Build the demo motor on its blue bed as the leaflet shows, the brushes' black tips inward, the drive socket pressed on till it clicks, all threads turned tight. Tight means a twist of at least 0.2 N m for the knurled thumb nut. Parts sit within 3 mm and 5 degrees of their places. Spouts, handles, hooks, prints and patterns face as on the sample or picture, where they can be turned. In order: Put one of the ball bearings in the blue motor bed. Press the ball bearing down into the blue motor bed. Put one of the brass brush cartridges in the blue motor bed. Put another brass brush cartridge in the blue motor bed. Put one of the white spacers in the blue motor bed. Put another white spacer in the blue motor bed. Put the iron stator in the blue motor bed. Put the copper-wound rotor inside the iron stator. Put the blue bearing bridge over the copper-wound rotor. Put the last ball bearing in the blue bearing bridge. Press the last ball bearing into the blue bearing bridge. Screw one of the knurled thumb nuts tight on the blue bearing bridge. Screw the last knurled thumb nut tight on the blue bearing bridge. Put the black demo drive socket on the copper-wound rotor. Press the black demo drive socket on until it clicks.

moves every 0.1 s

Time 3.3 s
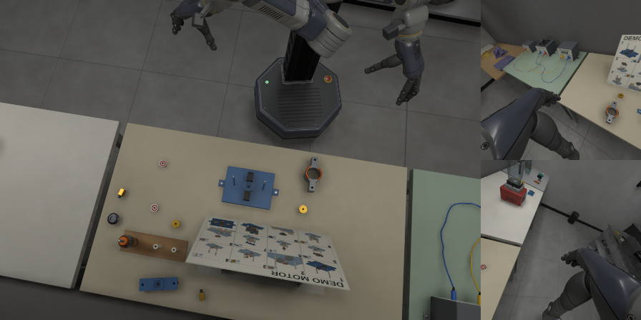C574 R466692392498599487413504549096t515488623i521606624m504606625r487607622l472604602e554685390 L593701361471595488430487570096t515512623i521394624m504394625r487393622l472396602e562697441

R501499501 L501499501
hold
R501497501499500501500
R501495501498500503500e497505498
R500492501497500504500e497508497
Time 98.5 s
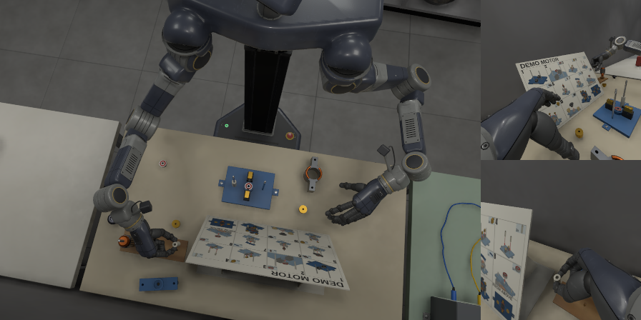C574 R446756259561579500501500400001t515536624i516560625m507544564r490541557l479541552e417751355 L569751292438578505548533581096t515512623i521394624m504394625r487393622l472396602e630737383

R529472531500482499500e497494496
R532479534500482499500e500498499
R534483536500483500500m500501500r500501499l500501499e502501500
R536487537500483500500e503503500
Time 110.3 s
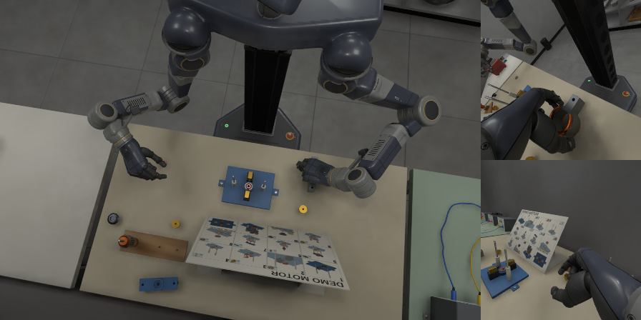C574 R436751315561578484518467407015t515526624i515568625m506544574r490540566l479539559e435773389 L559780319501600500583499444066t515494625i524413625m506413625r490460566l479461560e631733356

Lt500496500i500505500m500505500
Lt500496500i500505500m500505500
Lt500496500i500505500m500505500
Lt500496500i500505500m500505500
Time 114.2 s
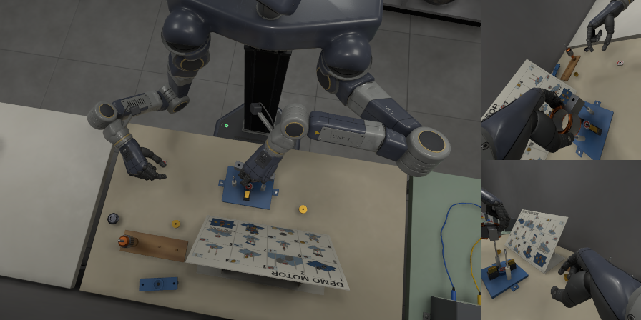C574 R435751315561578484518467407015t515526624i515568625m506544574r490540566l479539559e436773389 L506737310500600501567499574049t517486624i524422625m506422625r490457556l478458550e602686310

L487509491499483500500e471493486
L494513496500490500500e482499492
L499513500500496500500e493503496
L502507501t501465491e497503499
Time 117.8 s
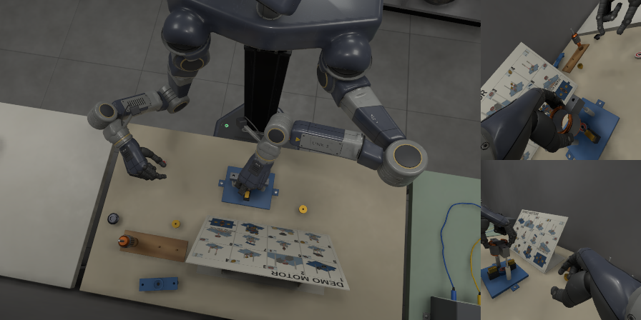C574 R435751315561578484518467407015t515526624i515568625m506544574r490540566l479539559e435773389 L503753309502600500557499582049t516486624i524423625m506422625r490457556l478458550e592690304

L501519502
L501522502t503464490e498513497
L501520501e498510498
L501515501e498510499
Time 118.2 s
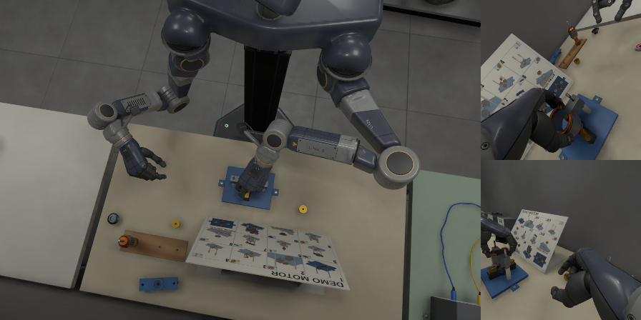C574 R435751315561578484518467407015t515526624i515568625m506544574r490540566l479539559e435773389 L503763309502600501557499582049t516486624i524423625m506422625r490457556l478458550e590695303

L501509502500500501500e500508500
L501505502e501503500
L501502501
hold
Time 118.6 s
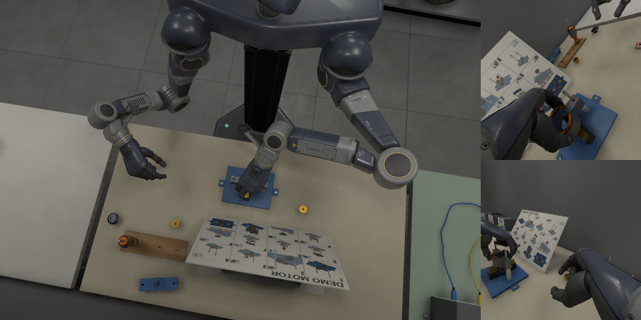C574 R436751315561578483518467407015t515526624i515568625m506544574r490540566l479539559e436772389 L503765309501600500557499582049t516486624i524423625m506422625r490457556l478458550e590697303

hold
hold
Lt501480497i498510499m500510498
L501500501t500498500i500501500m500501500
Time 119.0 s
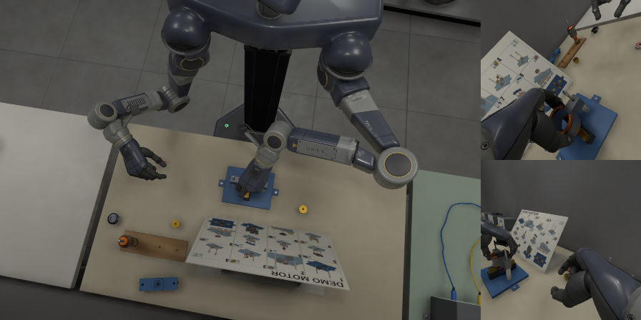C574 R435751315561578483518467407015t515526624i515568625m506544574r490540566l479539559e436772389 L503765309501600501557499582050t516487624i524422625m506422625r490457556l478458550e591697303

L501499501t500501500i500499500m500499500
L501499501t500502500i500498500m500498500
Lt500503500i500497500m500497500
Lt500507500i500493500m500493500r500501502l500501501
L501499501t500510500i500488500m500489500l500501503
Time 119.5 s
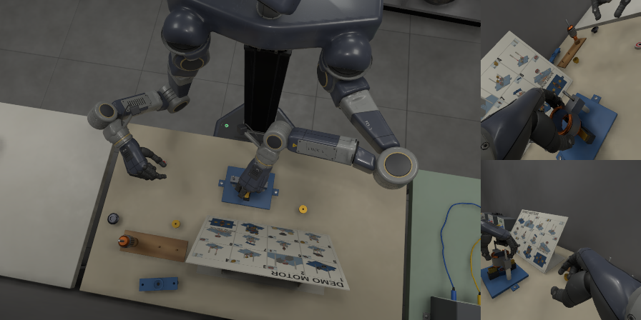C574 R435751315561578484518467407015t515526624i515568625m506544574r490540566l479539559e436772389 L503765309501600501557499582056t516490625i524419625m506418626r490457556l478458551e591697303

Lt499507500i499492500m500493500r500502506l501502506
Lt499502500r500501504l501501504
hold
R499498497500501501500t500491500i500508500e492499500 L501495501r500500502l500500502
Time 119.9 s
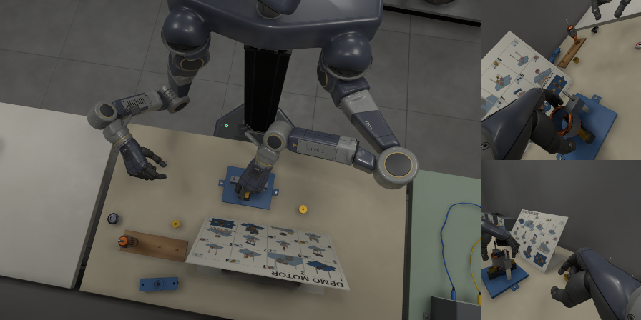C574 R435751315561578484518467407015t515526624i515568625m506544574r490540566l479539559e436772389 L503765309501600501557499582073t515497625i523410625m506410626r490459562l478460556e591697303

R495496490501501502500t500486500i500514500e485496497 L501489501
R488493479502502502500e476490490 L501482501r500500502
R482490465502504504500 L501476501500500501500r500500502l500500502
R478488457502505505500t500497500 L511475499500501505500r500500502
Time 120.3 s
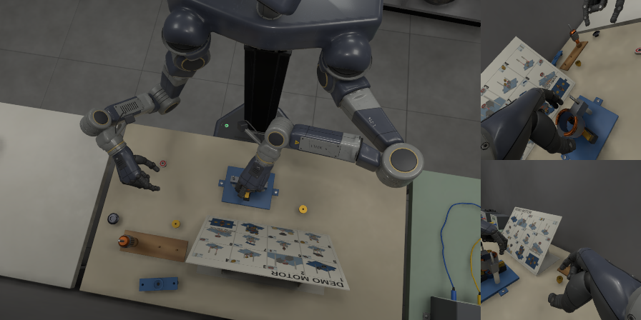C574 R430749306557581484516470406035t515513624i515582625m506544574r490540566l479539559e426768385 L503757309500600501557499582072t515497625i523410625m506410626r490459564l478460558e592693304

R476486454502505505500 L528478495500502511500r500500502l501500501e561499533
R477485454503504506500 L542484492501502515500e581508555
R479485455505504506500 L549491491501502515500l501501501e580514572
R477487455506504506500 L551496490500502515500e567513585
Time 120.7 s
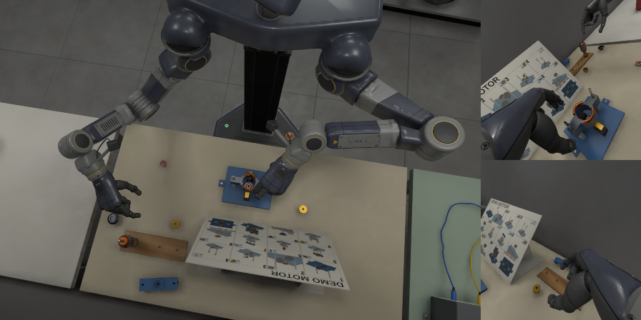C574 R419743285550586486513477404037t515511624i515582625m506544574r490540566l479539559e411755372 L518750305482598502559509580072t515497625i523410625m506410626r490459566l479461559e622695326

R475489453508503507500 L551499489501501514500
R476494455510503507500 L549500489501500513500
R479502460511503507500 L546501488500499512500
R482508466511502506500 L543502489500499511500e510534558
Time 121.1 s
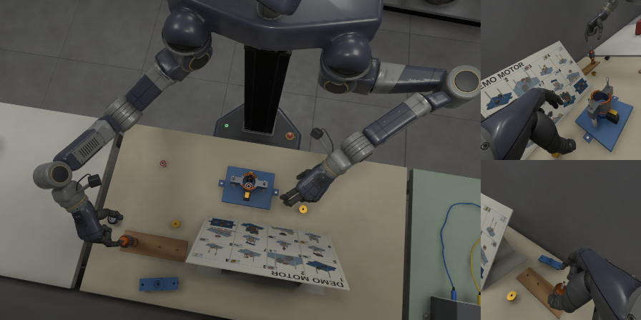C574 R409741266541591497510492401037t515511624i515582625m506544574r490540566l479539559e405737356 L538750300462593503556520580072t515497625i523410625m506410626r490459566l479461560e638697361

R489512479507502504500 L545502489501500511500
R497516493503502503500 L548501490501501512500
R499513501 L549501491501501513500
L547501491501500512500
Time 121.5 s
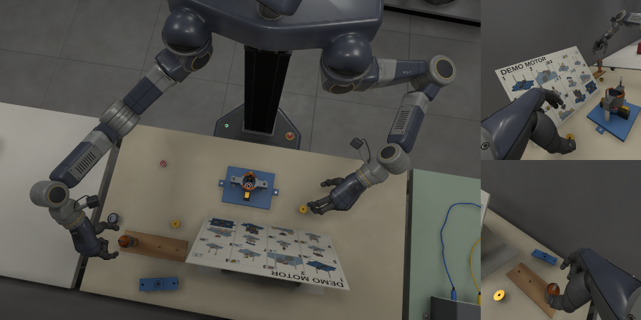C574 R406747261537593503509500400037t515511624i515582625m506544574r490540566l479539559e405732351 L556751295448585504552528581072t515497625i523410625m506410626r490459566l479461560e637722381

L536501493501500509500
R500500500 L523502495501500505500
L512501498501500502500
hold
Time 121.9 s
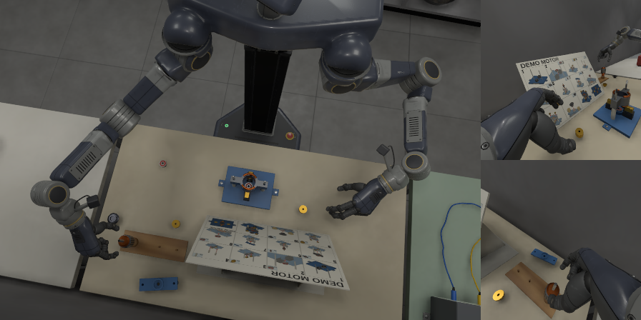C574 R406747261537593503508500400037t515511624i515582625m506544574r490540566l479539559e405733351 L570751292438578505548533582072t515497625i523410625m506410626r490459566l479461560e634729384

hold
hold
hold
hold
L500500500
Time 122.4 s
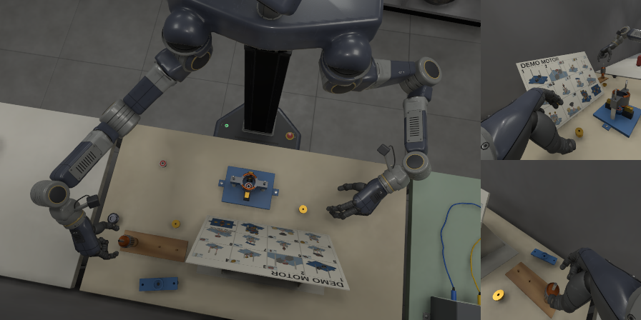C574 R406747261537593503508500400037t515511624i515582625m506544574r490540566l479539559e405733351 L570751292438578505548532582072t515497625i523410625m506410626r490459566l479461560e634729384

L499500500
hold
hold
hold
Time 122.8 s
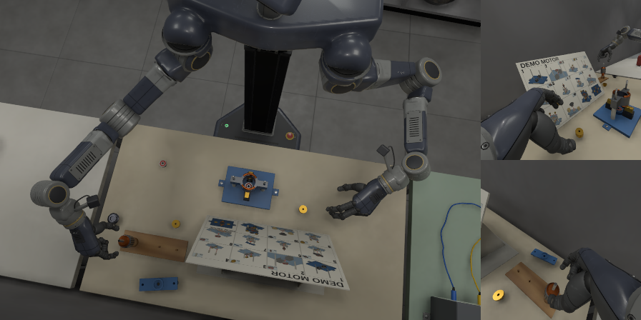C574 R406747261537593503508500400037t515511624i515582625m506544574r490540566l479539559e405733351 L569751292438578505548532582072t515497625i523410625m506410626r490459566l479461560e634729384

R501506502500499500500
R501514502
R501522502
R501527501e503511505
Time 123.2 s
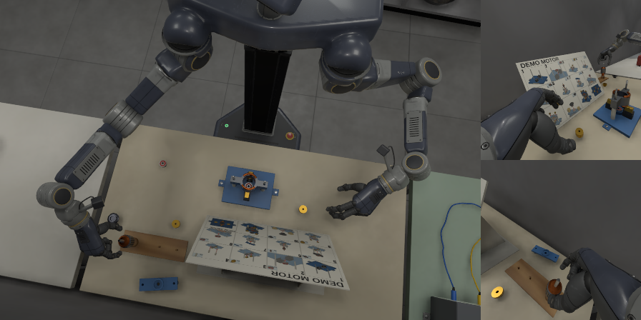C574 R406754261537593503509500400037t515511624i515582625m506544574r490540566l479539559e407736352 L569751292438578505548532582072t515497625i523410625m506410626r490459566l479461560e634729384

R500527501e503510504
R499523501e503508503
R500516501
R500510501
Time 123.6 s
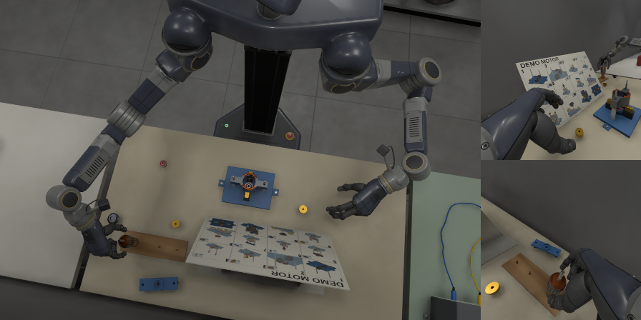C574 R406763261537593503509500400037t515511624i515582625m506544574r490540566l479539559e408739354 L569751292438578505548532582072t515497625i523410625m506410626r490459566l479461560e634729384

hold
hold
hold
Rt500506500i500495500
hold
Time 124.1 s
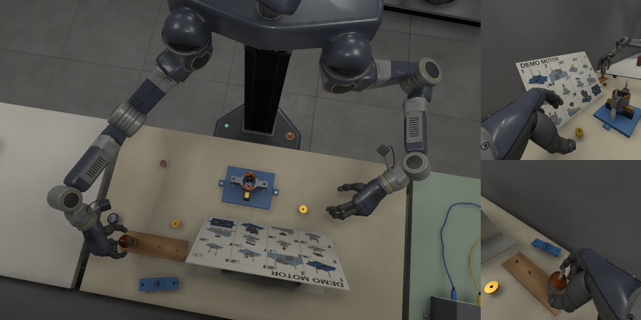C574 R406764261537593503509500400033t515514624i515579625m506544574r490540566l479539559e408740354 L569751292438578505548532582072t515497625i523410625m506410626r490459566l479461560e634729384

Ri500495500
Rt500504500i500495500
Rt500504500i500495500
Ri500495500
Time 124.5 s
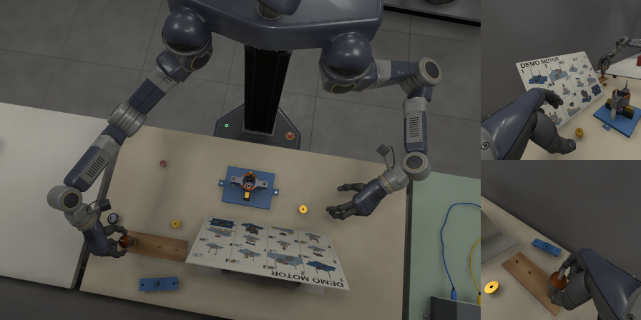C574 R406764261537593503509500400025t515519625i515573625m506544574r490540566l479539559e408740354 L569751292438578505548532582072t515497625i523410625m506410626r490459566l479461560e634729384

Rt500504500i500495500
Rt500499500i500495500
Rt500504499
Rt501514497i502487497m500500498r500500498l500501498
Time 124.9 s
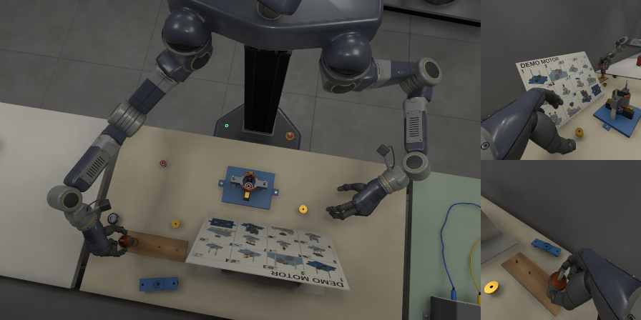C574 R406764261537593503509500400024t515519625i515571626m506544574r490540566l479539559e408740354 L569751292438578505548532582072t515497625i523410625m506410626r490459566l479461560e634729384

R500500502t502524494i503479493m500500497r500500497l500500497
Rt502526493i503476492m500500497l501500497
Rt502527493i503475492m500500497r500500497l501500497
Rm500500497r500500497
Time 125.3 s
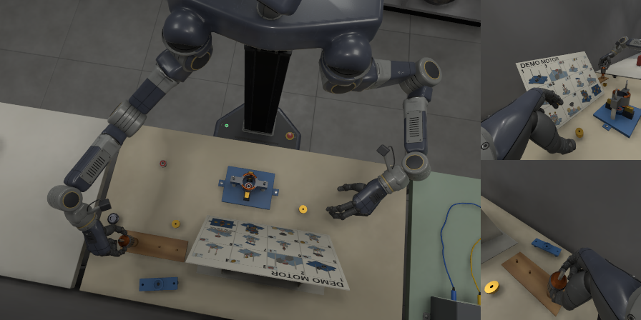C574 R406764261537593503509500400021t515521624i515569625m506544570r490540562l479539556e408740354 L569751292438578505548532582072t515497625i523410625m506410626r490459566l479461560e634729384

Ri504476492m500500497l500500498
Rm500500497r500500497l500500498
hold
Ri504475492m500500497r500501497l500501498
hold
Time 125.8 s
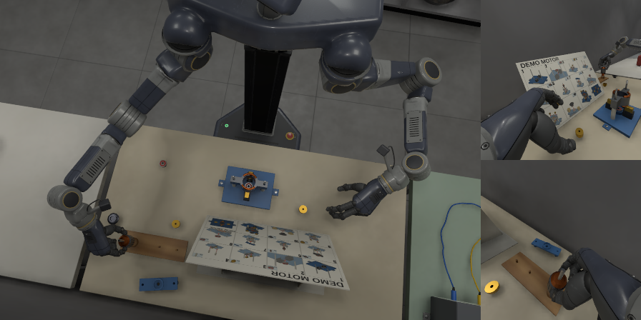C574 R406764261537593503509500400021t515521624i515570625m507544566r490540558l479540553e408740354 L569751292438578505548532582072t515497625i523410625m506410626r490459566l479461560e634729384

R500495501m500500497
R500488501m500501498r499501499l500501499
R501477500500499499500
R502468501500497499500
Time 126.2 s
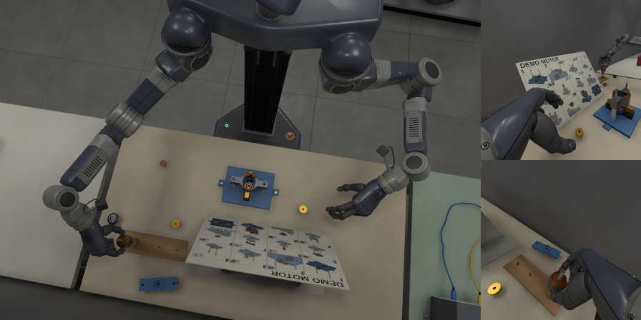C574 R406759261538593504510501401021t514521624i516570625m507545563r490542557l478541551e407738353 L569751292438578505548532582072t515497625i523410625m506410626r490459566l479461560e634729384

R507461504499492500500t504526493r500501499l500501499
R516457508499486500500
R526459512500482500500
R536466517500481500500
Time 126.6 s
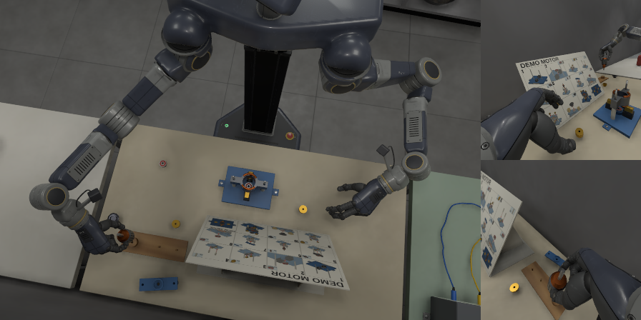C574 R414742265536593512532500405021t515521624i516570625m507545563r490542556l478542551e406730349 L569751292438578505548532582072t515497625i523410625m506410626r490459566l479461560e634729384

R544475521500482500500e502498496
R547482523500483500500e504504498
R548487524501483499500e507507497
R549490524501484499500e509508495
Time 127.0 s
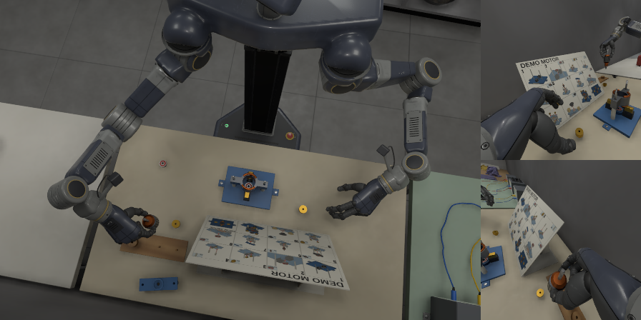C574 R435735275531593521555500416021t515521624i516570625m507545563r490542556l478542551e408732348 L569751292438578505548532582072t515497625i523410625m506410626r490459566l479461560e634729384

R549493524500485500500e510509495
R549492524500485500500e506504496
R550492524501484499500e502498496
R550492524500484499500e499492496
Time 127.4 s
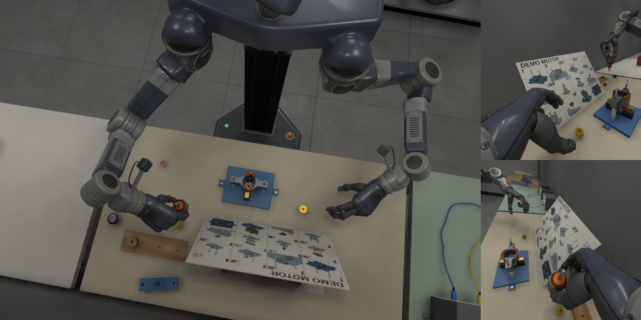C574 R457733285525593527573500432021t515521624i516570625m507545563r490542556l478542551e410734346 L569751292438578505548532582072t515497625i523410625m506410626r490459566l479461560e634729384

R549492523500485499500e503493493 L500499501
R548492523501485499500t505526493r500501500e510496487
R549492524500485500500
R550492524500485500500
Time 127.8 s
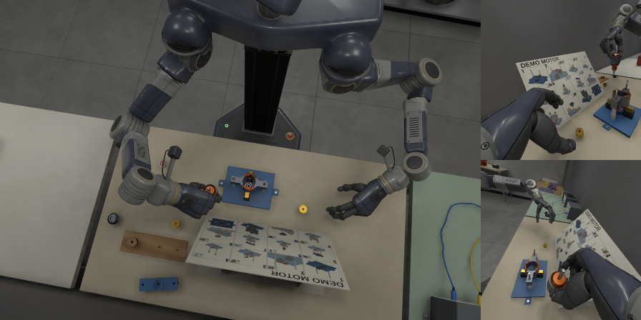C574 R478730295518593532587500450021t516521624i516570625m507545563r490543556l478542551e414732341 L569751292438578505548532582072t515497625i523410625m506410626r490459566l479461560e634729384

R550493524500484499500
R549496524500484499500
R545502523500483500500e523498483
R540509520500483500500e522501487
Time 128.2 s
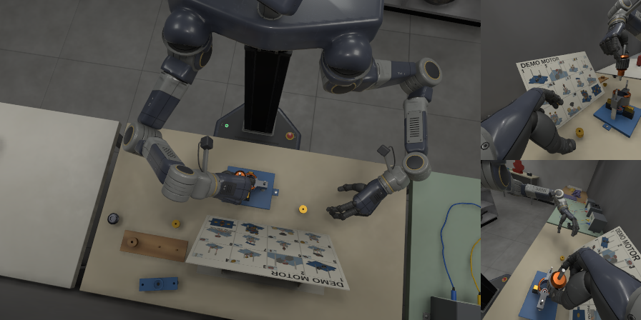C574 R499730305509593536597501474021t517521624i516570625m507545563r490543556l478542551e424732333 L570751292438578505548532582072t515497625i523410625m506410626r490459566l479461560e634729384

R528514514500487499500e517506493
R512517507500493499500e508509500
R501513502
R498505501
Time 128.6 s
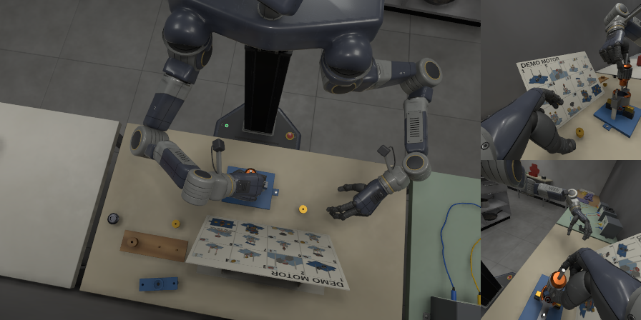C574 R504737307506593537599500483021t517521624i516570625m507545563r490543556l478542551e428735332 L570751292438578505548532582072t515497625i523410625m506410626r490459566l479461560e634729384

R498499501500500500500
hold
hold
R498504502499500500500
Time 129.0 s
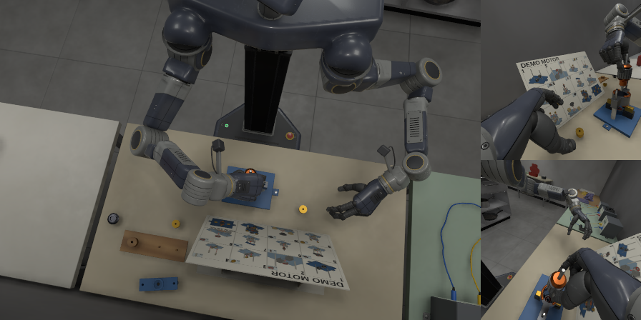C574 R504737307506593537599500484021t517521624i516570625m507545563r490543556l478542551e428735332 L570751292438578505548532582072t515497625i523410625m506410626r490459566l479461560e634729384

R497512503498500500500
R497523502
R499531501
R499534501
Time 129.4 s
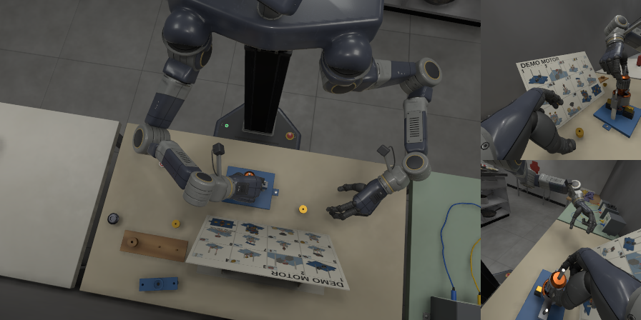C574 R503747308506593536599500484021t517521624i516570625m507545563r490543556l478542551e428741336 L569751292438578505548532582072t515497625i523410625m506410626r490459566l479461560e634729384

R499531501
R499523501e498511510
R499514502e498506506
R499508501e499504504
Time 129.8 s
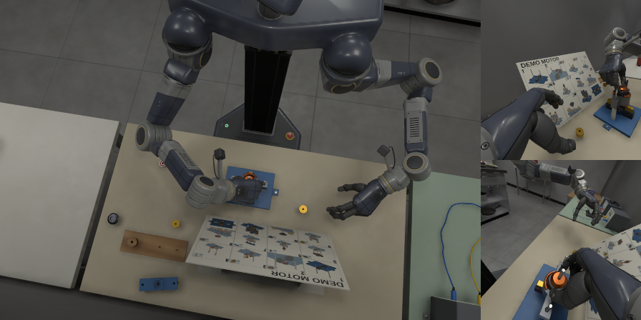C574 R503759308506593536599500484021t517521624i516570625m507545563r490543556l478542551e428747341 L570751292438578505548532582072t515497625i523410625m506410626r490459566l479461560e634729384

R500505501e500502502
Rt502526493
hold
R499499501
hold
R499500501t501520495i502481495
Rt500507499i500493499
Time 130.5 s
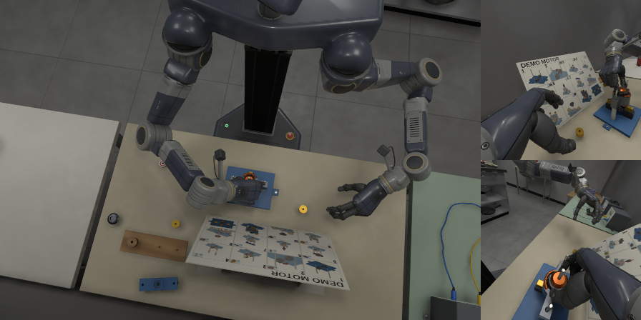C574 R503760308506593536599500484021t517521624i516570625m507545563r490543556l478542551e428747342 L570751292438578505548532582072t515497625i523410625m506410626r490459566l479461560e634729384

Rt500499500i500501500
Rt500498500i500502500
Rt501497500i501503500
Rt500496500i500503500
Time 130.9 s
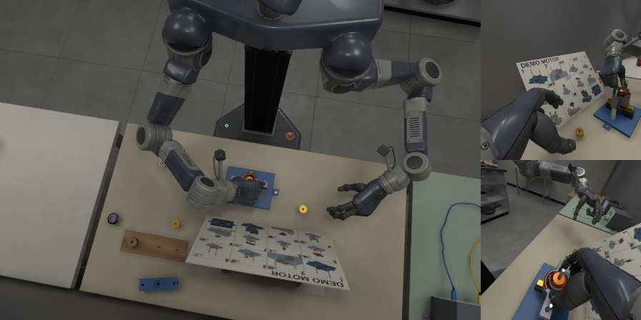C574 R503760308506593536599500484026t517518625i516573626m507545563r490543556l478542551e428747342 L570751292438578505548532582072t515497625i523410625m506410626r490459566l479461560e634729384

Rt500497500i500503500
Rt499499500m500499505r500500503l500499501
Rm500500506r500500504l501498505
Rt499501500m500500506r500499504l500499504
